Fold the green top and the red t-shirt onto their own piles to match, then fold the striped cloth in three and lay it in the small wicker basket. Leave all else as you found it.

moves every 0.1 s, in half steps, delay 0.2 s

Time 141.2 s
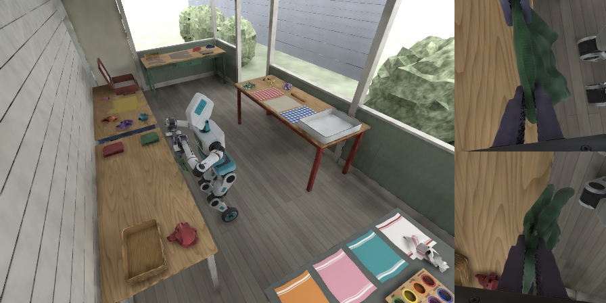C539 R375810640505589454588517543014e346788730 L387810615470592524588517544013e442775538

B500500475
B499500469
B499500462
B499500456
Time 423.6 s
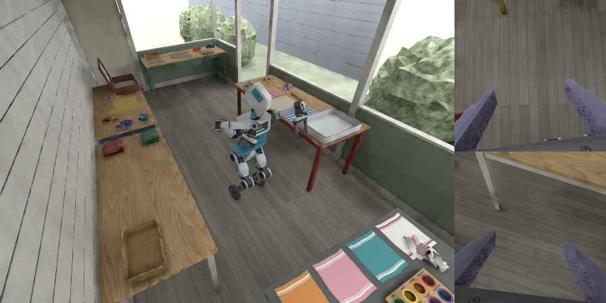C539 R521786586456584468441500581100e482743634 L660785646520593468415500447100e676757727

R503500501500498500500
R519500505502484499500 L497500499501502502500
R540500511506472499500 L496500500504504502500
R546498514509466499500 L496500500504504502500
R548498513509464499500 L496500500503504501500
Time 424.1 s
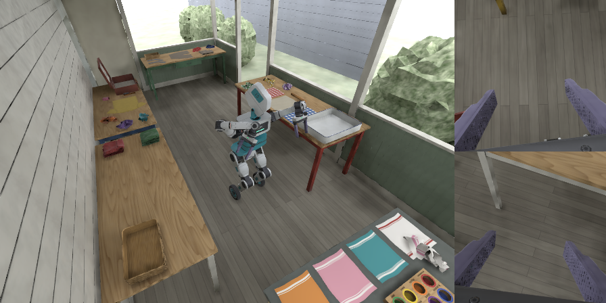C539 R524786587459584466435499576100e483743634 L660785646519593469415500447100e675757727

R547500516509464499500 L494502501503504501500
R547500516509466499500 L493500500504504502500
R549500515509466499500e510494501 L494500499504504502500e497494499
R549500515509466499500 L496500500503504501500e495490503
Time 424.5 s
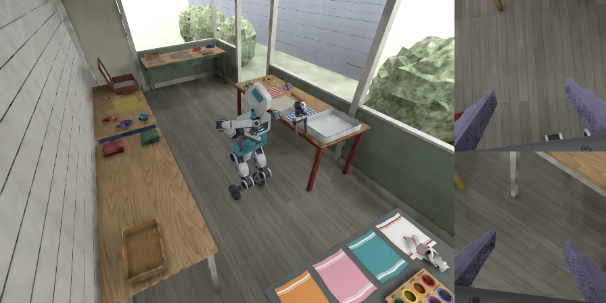C539 R533786589467587462419495559100e484743633 L659785646518594470414501450100e675757726

R547498516509464499500 L494500501503504501500e496490505
R547498516509464499500 L494500501504504502500e495490503
R547500516509466499500 L494500499504504502500e496494500
R547500516508466498500 L496502500503504501500
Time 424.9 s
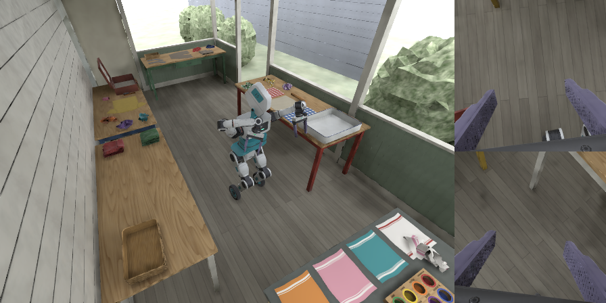C539 R544786593478589461407492535100e487742633 L657785646516595472412501452100e674755726

R548500517508466498500 L496500500503504501500
R545500517509466499500 L494500501504504502500
R545500517509464499500 L493500500502504503500
R546500518509464499500 L494500499501504502500
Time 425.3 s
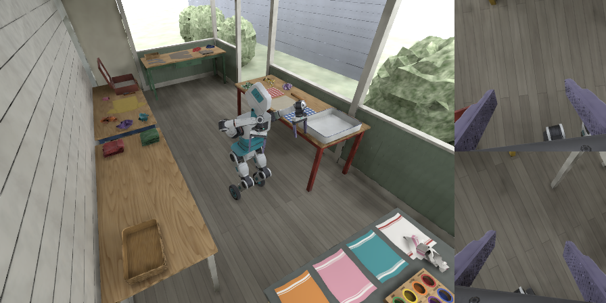C539 R554786596489592462401492509100e490742632 L656785647514596474411501455100e673754726

R546498518507466500500 L496500500503506501500
R548498517509466499500e521498496 L494502501504506502500
R548500517508466498500 L494502501504504502500
R546500518508466498500 L496500500503504501500
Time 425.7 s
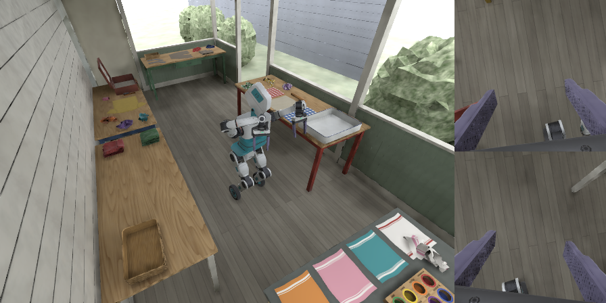C539 R564785600498594466402492482100e494743629 L655785647512596475409500458100e673755725

R545498519509466499500 L496500500503504501500
R546498518509464499500 L496500500504504502500e493490500
R546500518509464499500 L496500500504504502500e490484504
R545500519509466499500 L493500500503504501500e492488502
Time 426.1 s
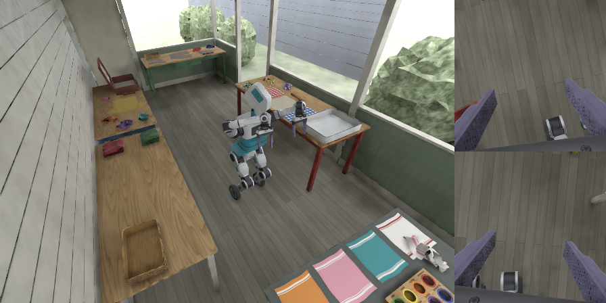C539 R575785604507596473410495457100e499743628 L654785647510597477408500462100e673755723

R545498519506466499500 L493500500503504501500e494494499
R542498519506468499500 L496500500503504501500
R526500512504480500500
hold
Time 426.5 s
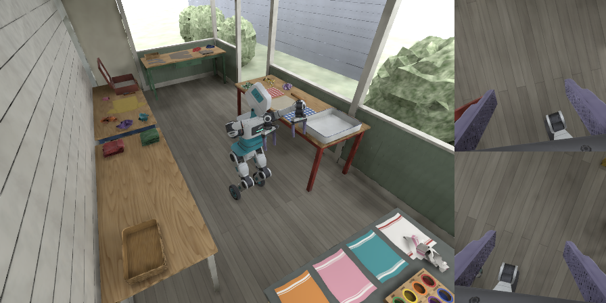C539 R585785608513597482425498434100e505744626 L653785647508598480407500464100e671752724

hold
hold
hold
L500500500501500502500
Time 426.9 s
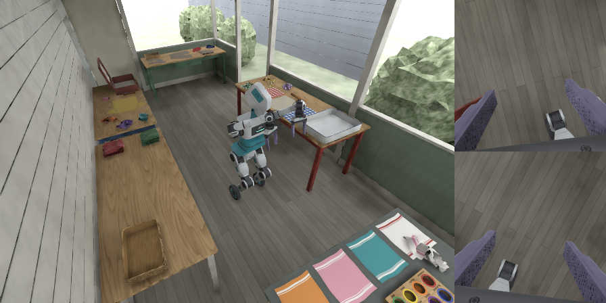C539 R588785610515598485431500428100e508745625 L652785647508598480406500465100e671752723

B507500500
B520500500
B535500500
B547500500
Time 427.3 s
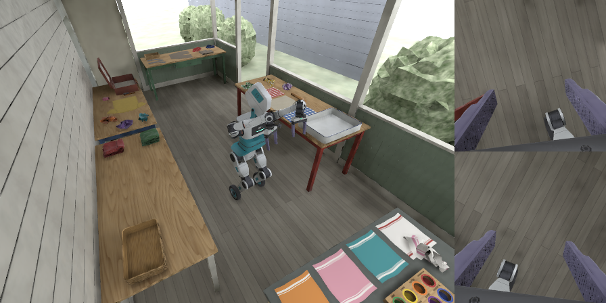C539 R589784609515598485431500428100e508745624 L653784646507598480406500465100e671752722

R502502496 B555500500
B559500501
B559500501
B556500500
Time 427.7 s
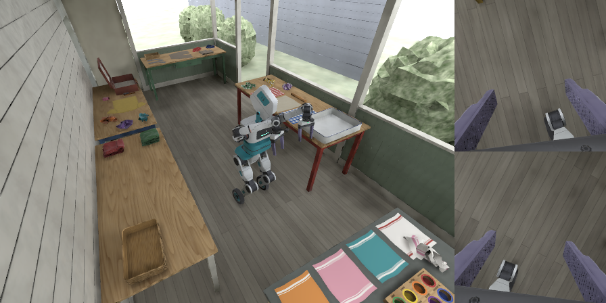C539 R600785590515598485431500428100e518745609 L664785628507598480406500465100e681752707

B548500500
B537500500
B524500500
B511500501
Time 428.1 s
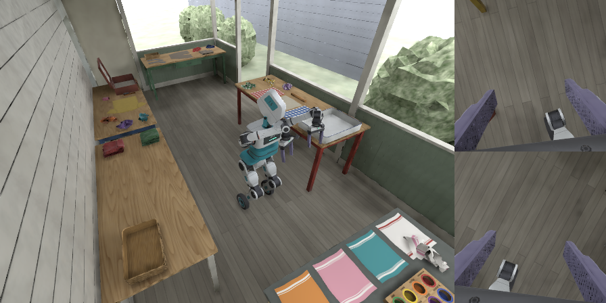C539 R613785570515598486431500428100e531745588 L677785608507598481406500465100e694752686

B506500504
B510500512
B520501521
L505504497 B531501530
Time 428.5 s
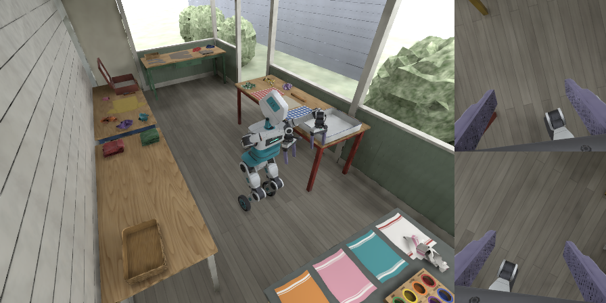C539 R617784567515598485432500427100e536745582 L680785605507598481407500464100e698752681

B540501538
R503502498 B547502546
B553502553
L503502501 B558503558
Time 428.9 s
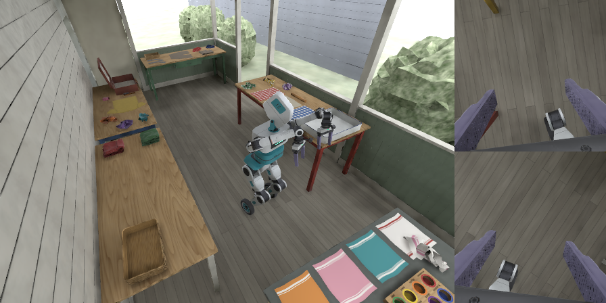C539 R636785559517598487439500421100e551745568 L696785603509598481411500455100e705752681

R503500501 L503500501 B563504563
L501500502 B566504566
B568504568
B569504569
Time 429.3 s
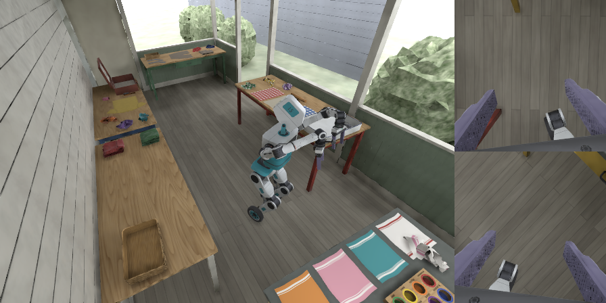C539 R674785550519598490454500411100e587745545 L725785605512598483420500440100e719752683

B569505569
B567505568
B564504565
B560503560
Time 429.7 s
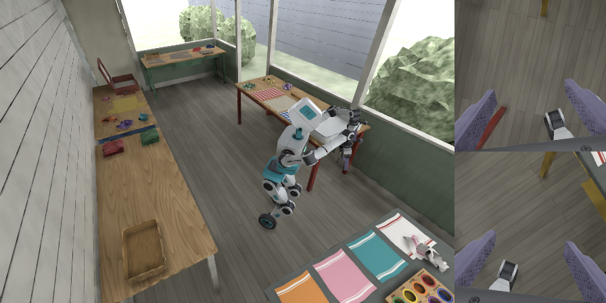C539 R719785549520598494474500403100e635745526 L757785613516598486434500425100e735752688

B555503555
B549502549
B542502542
B534501534
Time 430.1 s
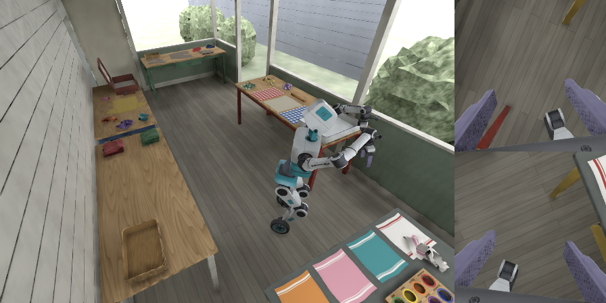C539 R756785555521598498492500400100e679745518 L783785625518598489449500414100e747752695

B526500526
B517500517
R496500498 L498498497
B504500497
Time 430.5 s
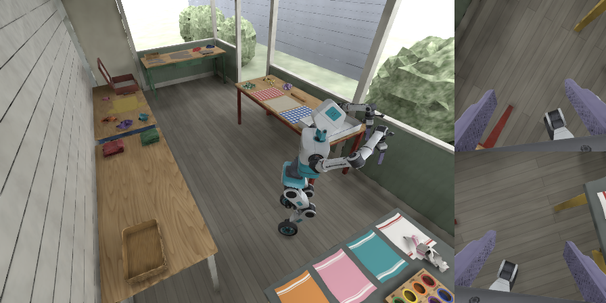C539 R777785562521598500502500400100e709745517 L796785634518598491458500409100e755752701

B510500487
B521500477
R505502497 B531499466
R502502496 L503504498 B539498457
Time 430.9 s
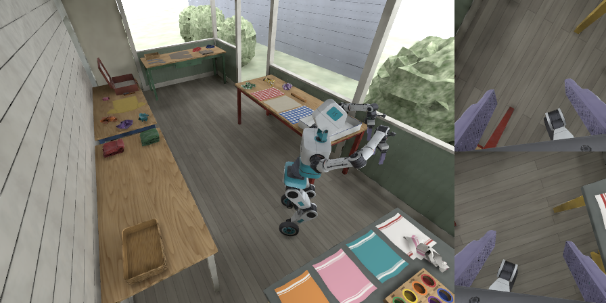C539 R778785557521598499498500400100e709745514 L800785628519598490455500411100e762752697

B546498448
L501500497 B552497441
L502500496 B558497434
B563496429
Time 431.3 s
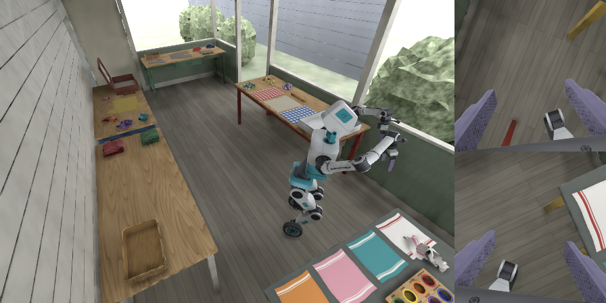C539 R786785536521598496483500401100e711745503 L818785603517598488442500419100e791752676

B566495425
R499500498 B568495422
B568495421
B568495421
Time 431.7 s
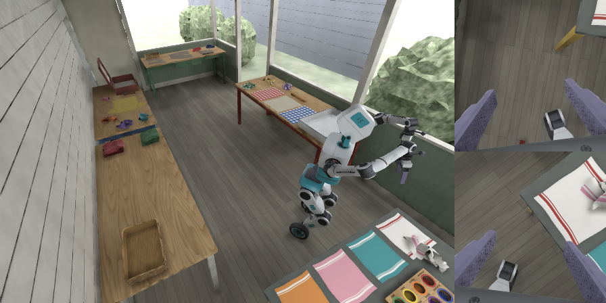C539 R791785507520598492464500407100e711745492 L836785566514598485427500432100e819752649

B567495423
B564495427
B560496432
B555497437
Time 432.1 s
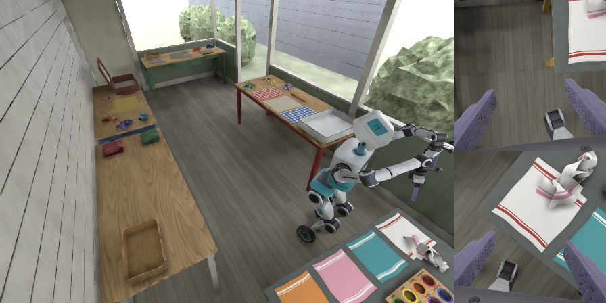C539 R789785471517598488443500418100e707745476 L846785518510598482413500451100e849752602

B548498444
B541498453
R499498503500500500500 L499500503 B533498462
B525499471
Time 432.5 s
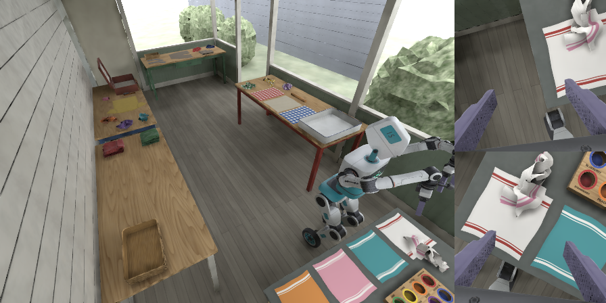C539 R780785443515598485428500431100e700745462 L846785477506598481405500469100e867752553

B516500482
L500498504 B507500492
R502500503 L501498506 B509500499
B519500501
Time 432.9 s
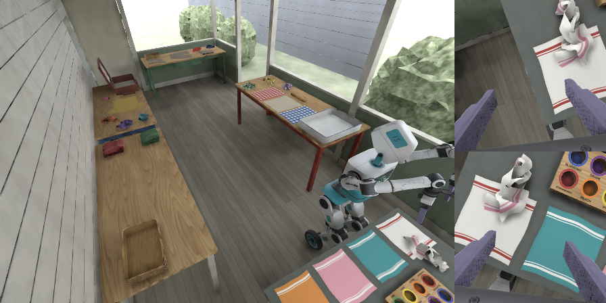C539 R777785434514598484424500435100e698745458 L844785465505598480403500475100e870752540

B527500500
B524500499
hold
hold
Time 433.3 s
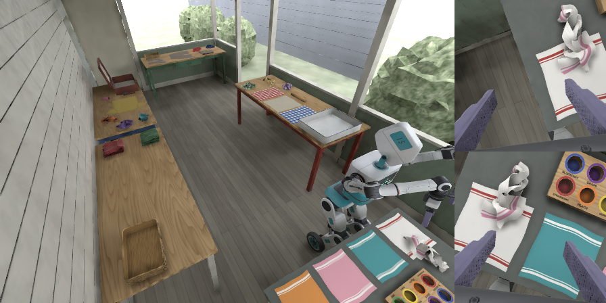C539 R781785426513598484424500435100e702745450 L849786456505598480403500475100e875752531

hold
hold
L502502496
hold
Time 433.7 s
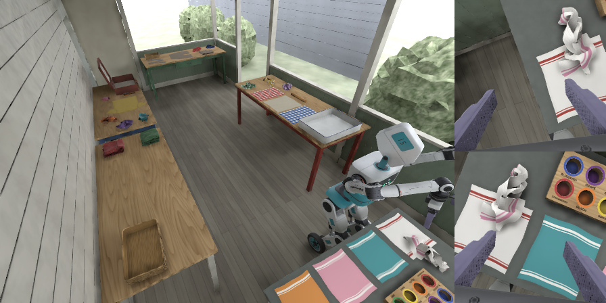C539 R781785427514598484424500435100e703745450 L848785457505598480403500475100e875752531

hold
hold
R513536490503504501491 L496516505500506500493
R526570482507508500481 L493532511500512500486
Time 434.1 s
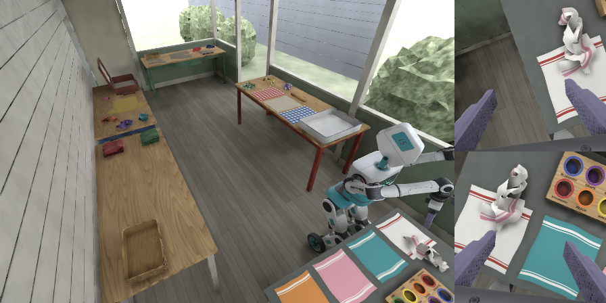C539 R781785426514598484424500435100e702745450 L849785457505598480403500475100e875752531

R535586476509508499500 L496540512500514500500
R532584476506508499471 L496538512500514500490
R530582477506510499500e522528479 L492538514500514500500
R531582478509510499484e526526482 L492538514500514500493
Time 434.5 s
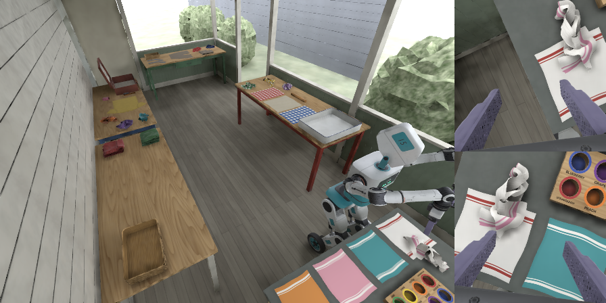C539 R786799422513598488421503439087e706750446 L848792459504598480401500483080e878755533

R533582477509508499500 L494538513501514502500
R532582476506508499490 L493538511501514502494
R532582476506510499500 L492538514500514500500
R533580477506510499490 L492538514500514500493
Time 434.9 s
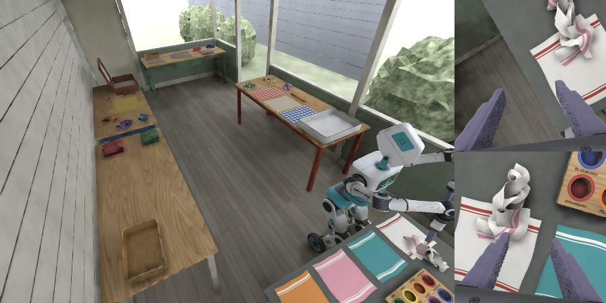C539 R794820416512599494416507446051e713759440 L846801462501598479400500495067e883761536

R532580476506508499500 L494536513500514500500
R529582478506508499496 L493538511500514500495e510514513
R523586484e527536490 L489540509500518500500
R515590491500502500496 L484544508500520500495
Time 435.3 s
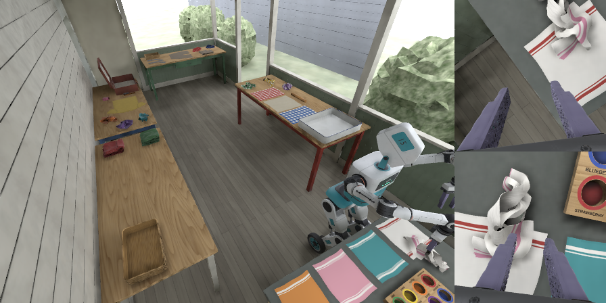C539 R800835412512599498413510451037e719766437 L844808465499598479400500504055e885764538

R512590493 L484546508500522500500
R510584494 L484542505500522500500
R507552496 L489526502501514502500
hold
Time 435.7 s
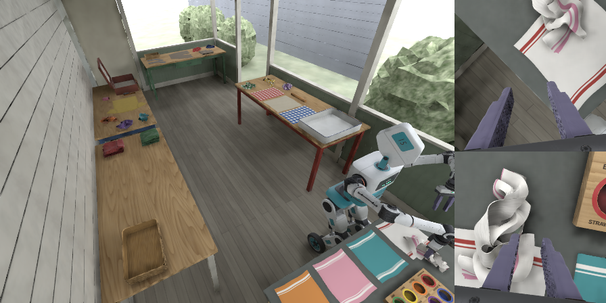C539 R803855410512599499412510453033e725775434 L841818467496598479402500520050e887768539

hold
R500498500
hold
R500502500
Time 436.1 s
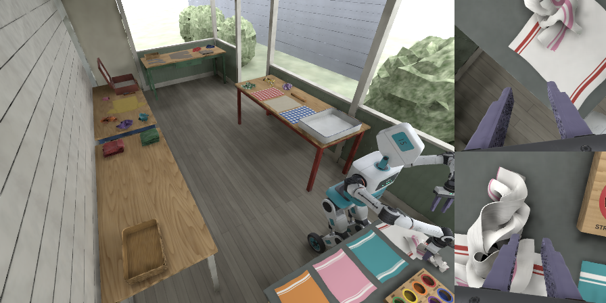C539 R804859409512599498412510453033e726778434 L840820467495598480403500524050e888770539

R499514506504500502500
R496530512506500506500
R495538515506498506500
R496536512506498506500
R498526508505500504500
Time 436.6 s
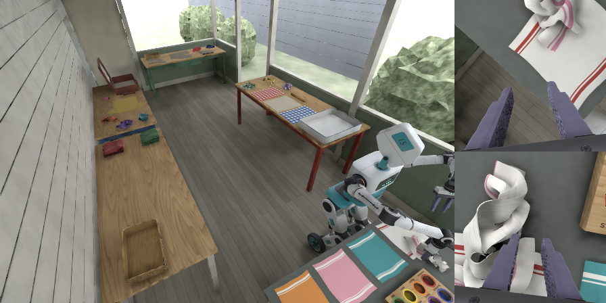C539 R804863411510600501412509453033e727780434 L840820467495598480403500524050e888770539

R499518503
R498514501
R498514501
R500514500
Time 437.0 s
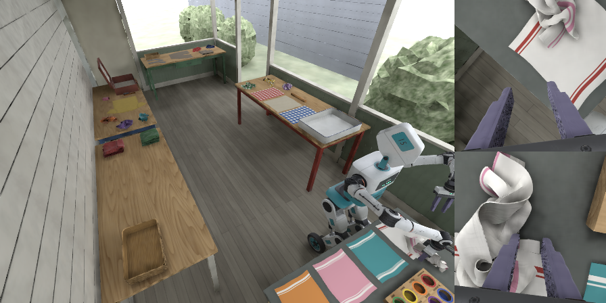C539 R803868412508600504412509453033e729783433 L840820467495598480403500524050e888770539

R502514499
hold
hold
hold
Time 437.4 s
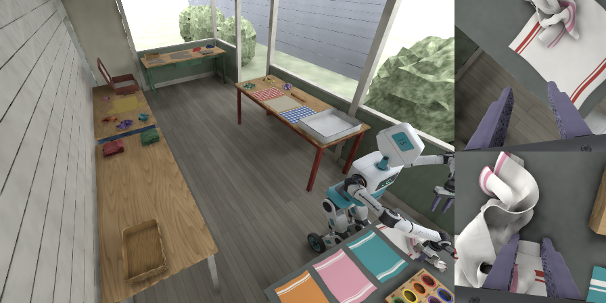C539 R803871412508600504412509453033e729785433 L840820467495598480403500524050e888770539

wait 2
R501506502500500500493
R501506502500500500490
R504506502
R504506502501500502490
R505506504
R504506502500500500490
hold
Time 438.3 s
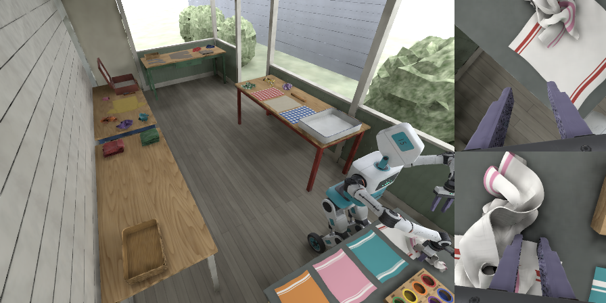C539 R804871413508600504412509453023e730785433 L840820467495598480403500524050e888770539

R501506502499500503494
R503506501
R504504502500500500495
R504504502
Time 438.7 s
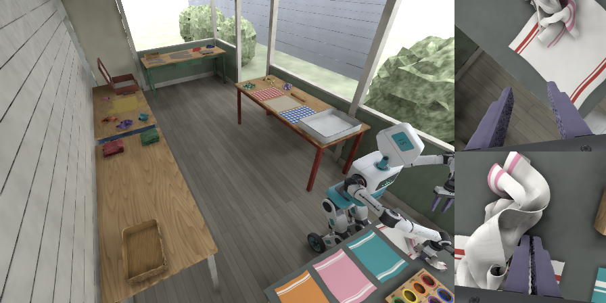C539 R805871413508600504412509453004e730785433 L840820467495598480403500524050e888770539

R504504502
hold
hold
hold
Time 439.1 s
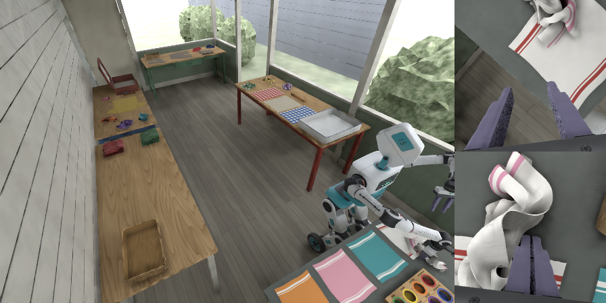C539 R806871413508600504412509453003e731785434 L840820467495598480403500524050e888770539

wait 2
R503482505
R505458509
R505444509e501464506
R504444510
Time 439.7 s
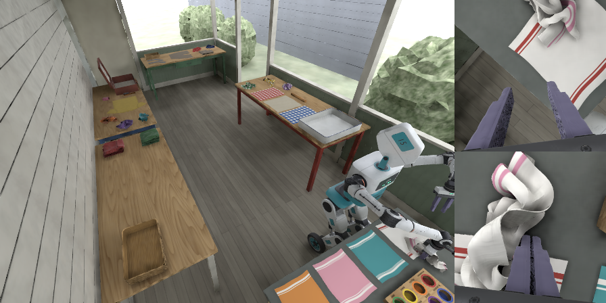C539 R806867414508600504412509453003e731783434 L840820467495598480403500524050e888770539

R505444509
R504444507
R504444507
R504450507
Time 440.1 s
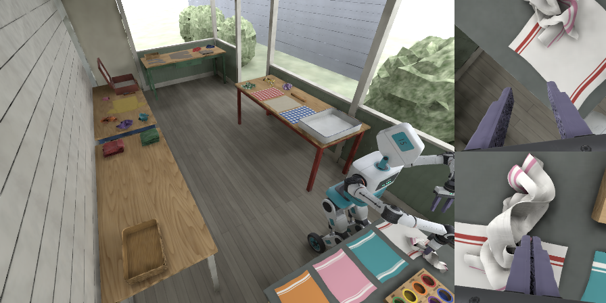C539 R807856416508600504412509453003e730778435 L840820467495598480403500524050e888770539

R503468505
hold
hold
hold
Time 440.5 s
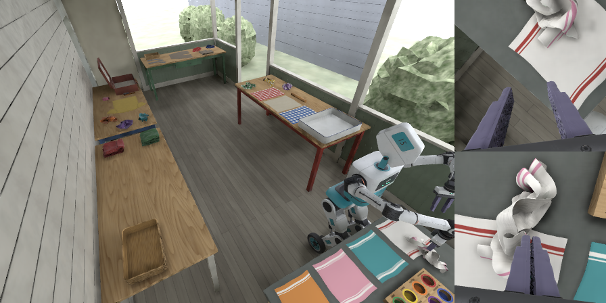C539 R808848417508600504412509453003e730773436 L840820467495598480403500524050e888770539

hold
R504472502494498499500 L503498505494502501500
R507442503488496496500 L504494510486504504500
R508426505485494495500 L503490512482504504500
R509428506485494495500 L502490511482504504500
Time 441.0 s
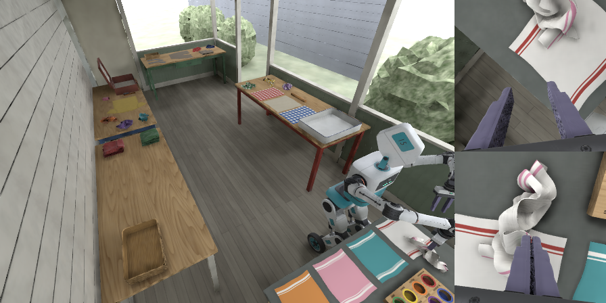C539 R808844417509600501413508452003e730772437 L841820467494597477403500525050e889771540

R509430504485496495500e493454519 L504490510484504505500
R509430504485496495500 L505490511484504505500
R508430505485494495500 L503490512483504506500
R509430504485494495500 L503492512483504506500
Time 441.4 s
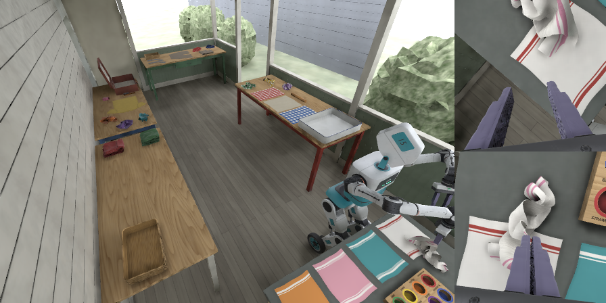C539 R810828418513599490415506448003e728763440 L841817470490593464404500527050e892774550

R509430504485494495500 L504490510484502505500
R508430505486494497500 L504490510484502505500
R508430505485494495500 L503490512483504503500
R509428504485494495500 L503490512483504503500
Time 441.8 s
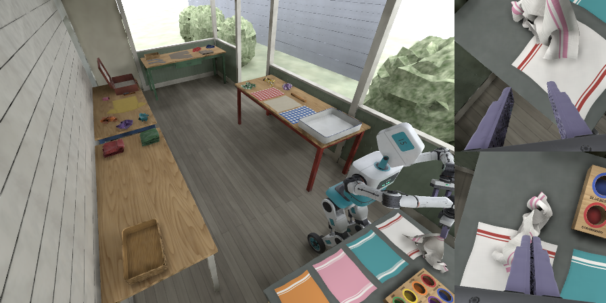C539 R812811419518596479418502443003e726753445 L842815472485586452405500530050e894780563

R507426503483494492500e487466524 L504490510486504504500
R507426500483494487500e476466522 L502492508489504505500
R503426498483494484500 L502490508489502505500
R503424498483494484500 L502490508489502505500
